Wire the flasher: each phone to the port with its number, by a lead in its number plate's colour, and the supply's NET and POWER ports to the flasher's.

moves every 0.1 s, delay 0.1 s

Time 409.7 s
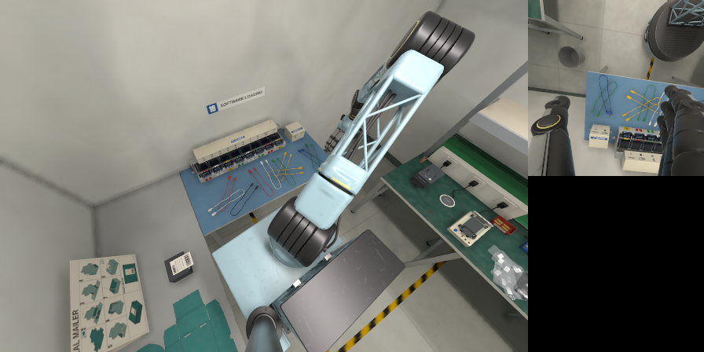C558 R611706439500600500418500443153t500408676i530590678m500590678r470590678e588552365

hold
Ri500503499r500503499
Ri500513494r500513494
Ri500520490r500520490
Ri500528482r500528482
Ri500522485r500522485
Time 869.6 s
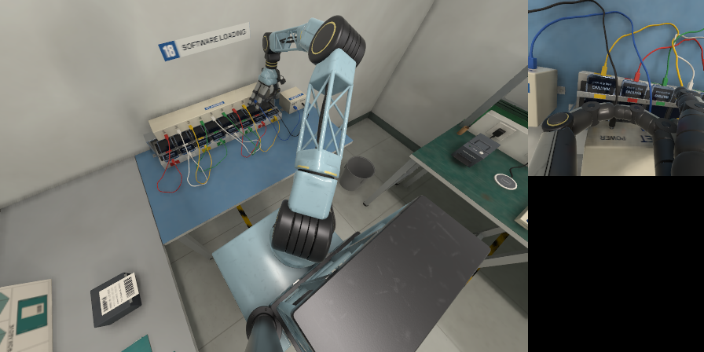C558 R503670485493599485424485437000t500487658i530603673m500504658r470608670e547563393

R494499507i500494503r500502499
R493499507t500511493i500491504m500485491r500499501
R494500505t500510493m500486491
R495500503t500506495i500494503m500491494
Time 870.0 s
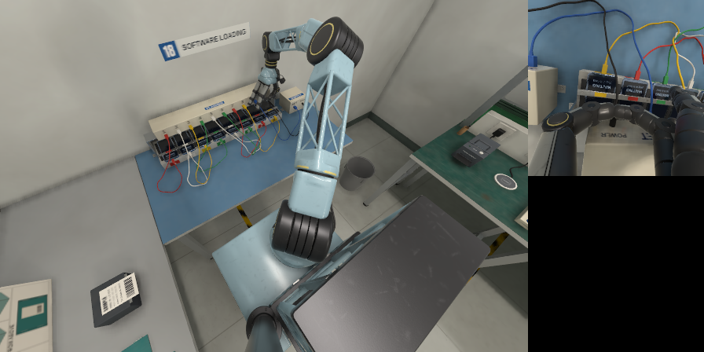C558 R502670486493599485423485438000t500487658i530594677m500504658r470605672e546564394

R496501501t500503497i500503498m500495497r500504497
R497501500t500500498i500512494m500500499r500509494
R499500499i500517491r500510493
Ri500517491
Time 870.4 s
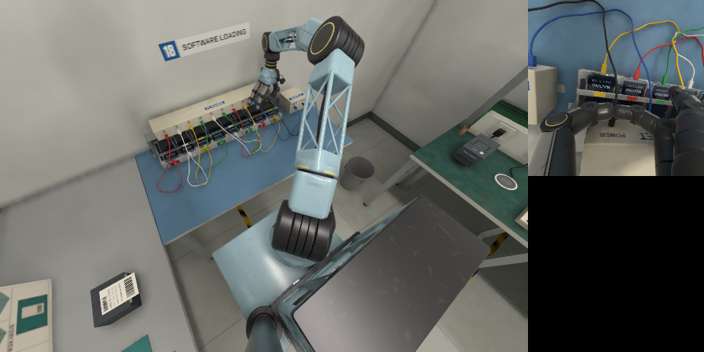C558 R502670485493599485424485437000t500486658i530598674m500505658r470610669e547564393

Rt500501499i500512493r500507495
R499501500i500508495m500499500
Ri500505497r500507494
Rt500501499i500503498
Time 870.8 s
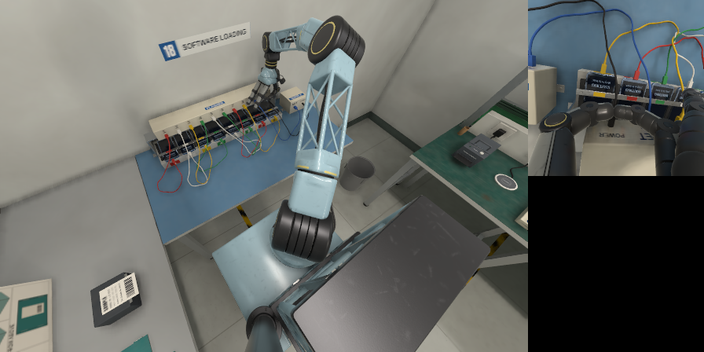C558 R502670485493599485424485437000t500485657i530614666m500506658r470615665e547563393

Rt500500499i500502498m500501500r500505496
R500500500t500496500i500505496m500507502r500509492
Rt500493500i500509493m500513502r500508493
Rt500492501i500511491m500514502r500508493
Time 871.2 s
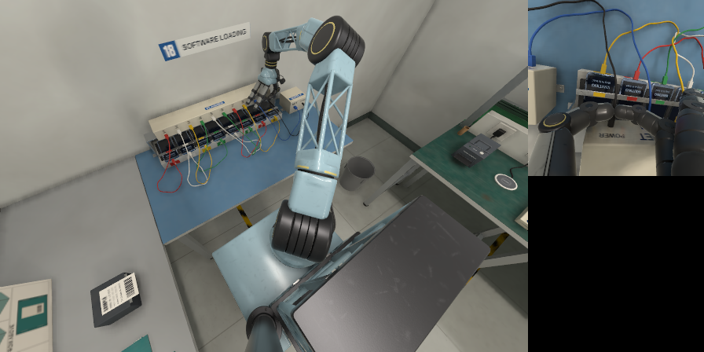C558 R502670485493599485424485437002t500484657i530615665m500509658r470619662e547563393

Ri500505496m500509501r500503497
Rt500498501i500504496m500503501r500505496
R501493499m500501500r500503497
R504482497
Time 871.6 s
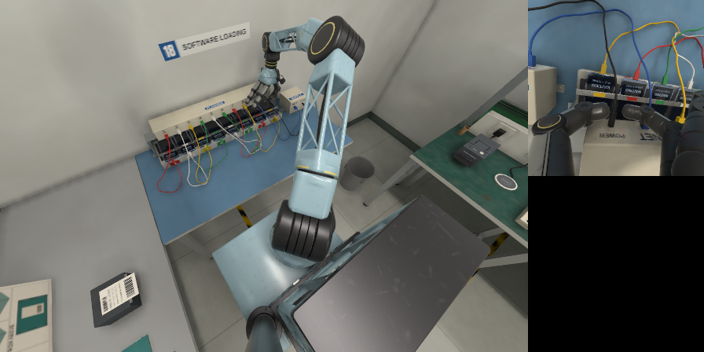C558 R502670485493599485424485437019t500478658i530623659m500520660r470623659e547563393

R510476488t500501500m500499500
R517479475
R523485464t500501500
R525490460
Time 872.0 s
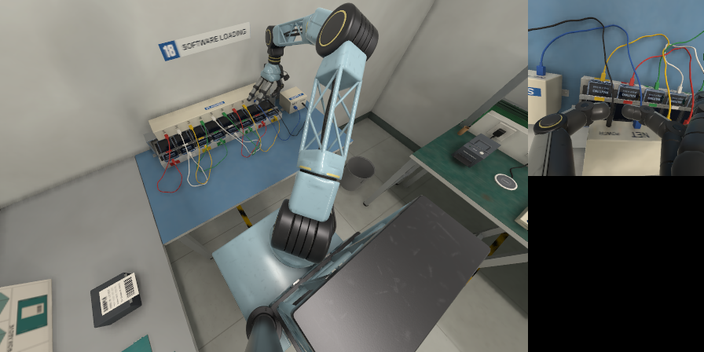C558 R507662478493599485424485437018t500478658i530624657m500519660r470625657e550556388

R525494459t500501500m500499500
R524495459
R525495459
R525494459e517477468
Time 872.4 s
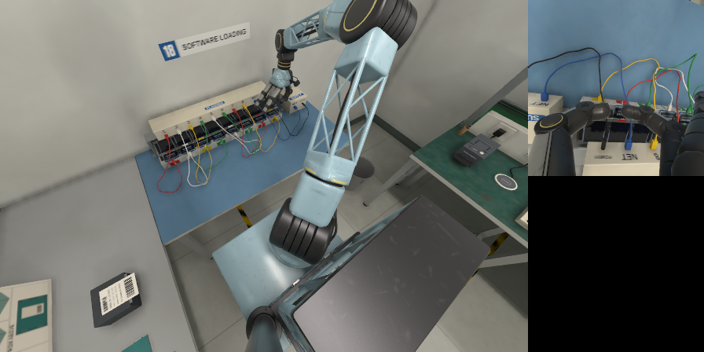C558 R518659461493599486424485437016t500479658i530624657m500518660r470625657e558542374

R525495459e516478468
R525495458e513478467
R524494459e510478467
R524495459e509479467
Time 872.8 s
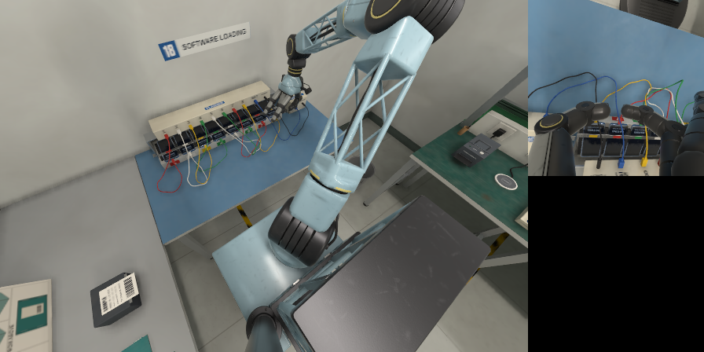C558 R528657444493599486424485437016t500479658i530624657m500518660r470625657e564532360

R523495462e507482470
R519496468
R513497478
R506499490
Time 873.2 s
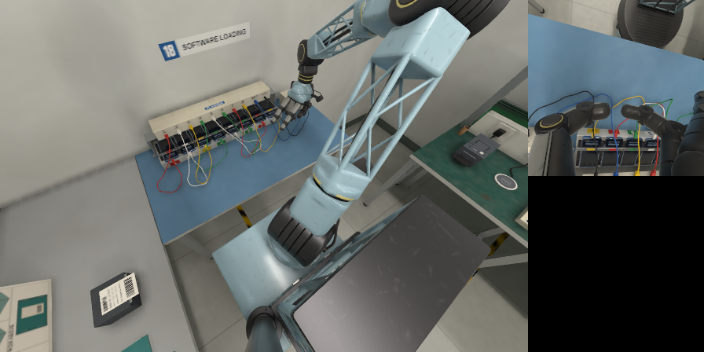C558 R537655429493599486424485437016t500479658i530624657m500518660r470625657e567523347

hold
hold
hold
hold
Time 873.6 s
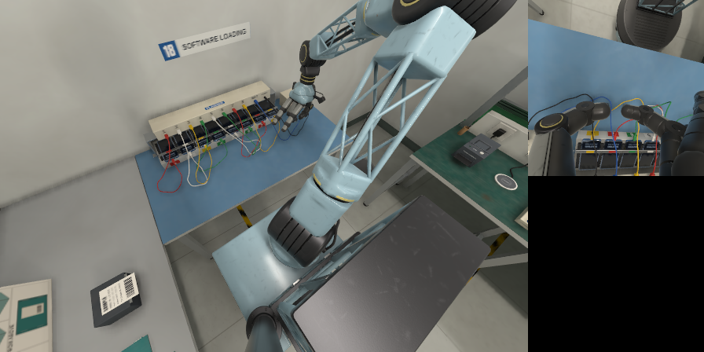C558 R538655428492599485424485437016t500479658i530624657m500518660r470625657e567522344

hold
hold
hold
hold
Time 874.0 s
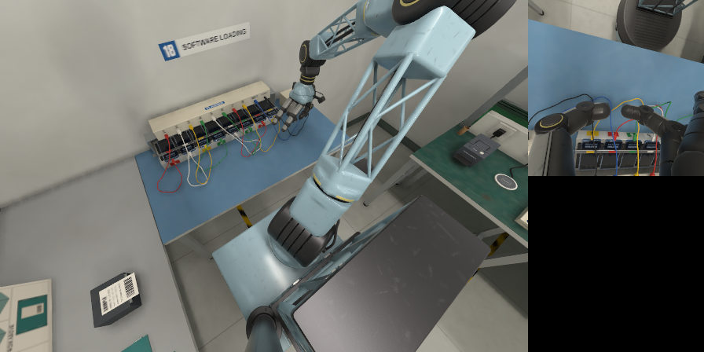C558 R538655428493599485424485437016t500479658i530624657m500518660r470625657e567522345

hold
hold
hold
hold
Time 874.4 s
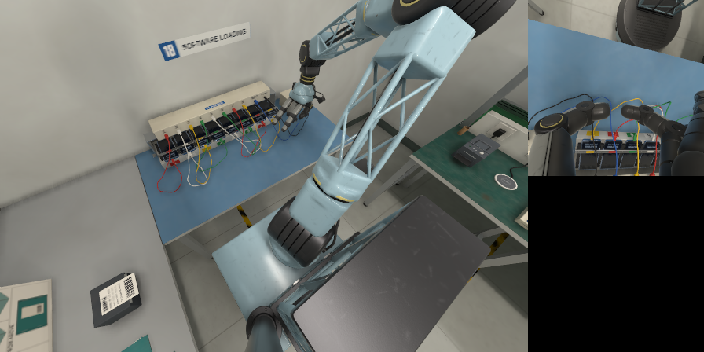C558 R538655428493599485424485437016t500479658i530624657m500518660r470625657e567522345

done
